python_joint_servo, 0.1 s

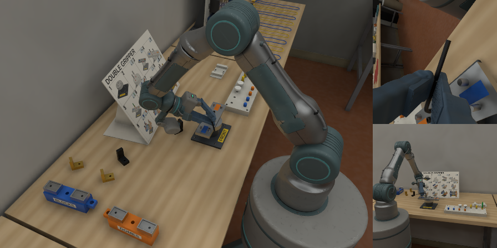R joints -9 38 107 -28 89 72, 396 -60 981, -64 -58 -51, 38 34 -86, 4. Torso joints 174. Base. Camera 11 661 1695, 42 -61 -67, -81 -59 3
arm.servo_j([-0.159, 0.667, 1.872, -0.493, 1.559, 1.257])
arm.gripper.move(0.004)
torso.move(0.174)
base.move(0.000, 0.000, 0.000)

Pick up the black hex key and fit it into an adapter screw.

arm.servo_j([-0.158, 0.667, 1.870, -0.492, 1.558, 1.253])
arm.gripper.move(0.000)
